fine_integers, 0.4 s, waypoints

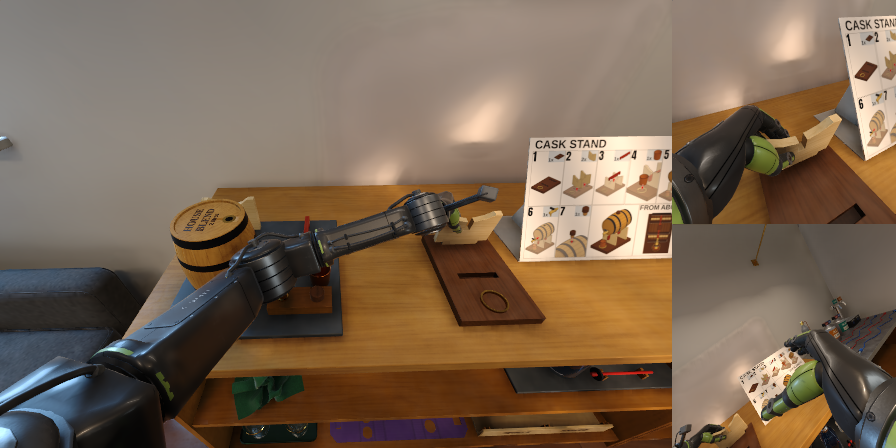R 283 -500 342, 78 60 -16, 61 -68 42, 96, tips 15 -12 123, 21 106 124, 4 106 125, -13 107 122, -28 104 102. L 666 -97 93, 32 -52 -79, -95 -23 -23, 9, tips 14 -33 124, 21 -57 126, 4 -57 125, -13 -55 121, -27 -54 109. Base. Head 18 38. Camera 102 24 487, 74 25 -62, 32 -95 0
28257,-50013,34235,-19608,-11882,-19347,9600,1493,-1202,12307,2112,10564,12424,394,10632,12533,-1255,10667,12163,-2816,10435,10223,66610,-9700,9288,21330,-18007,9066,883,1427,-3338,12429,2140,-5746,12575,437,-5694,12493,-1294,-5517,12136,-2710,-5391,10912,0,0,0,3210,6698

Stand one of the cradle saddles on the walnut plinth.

28352,-50032,34198,-19616,-11892,-19336,9600,1492,-1200,12307,2112,10562,12425,393,10631,12533,-1256,10666,12164,-2816,10434,10224,68092,-9449,8195,21254,-16887,7129,0,1234,-5490,11612,1998,-4380,12069,455,-5272,12299,-1218,-5058,12042,-2754,-5399,10885,3,-1,2,3199,6696
